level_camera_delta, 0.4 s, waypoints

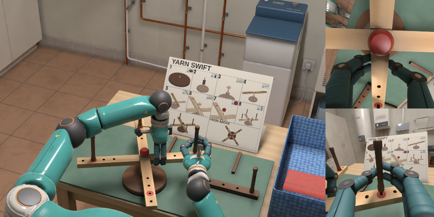R 136 1050 1325, 3 0 100, 100 3 -3, 6, tips 0 -12 144, 12 11 146, -12 11 146. L 9 1112 1312, -1 100 0, -11 -1 99, 27, tips 0 22 145, 12 -22 146, -12 -22 146. Base. Camera 1225, 1 57 82, 100 -2 0

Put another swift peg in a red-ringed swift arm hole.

R500511499500500501494t500529482i500475486m500475487 L500499500500500500485t500468484i500529487m500528487
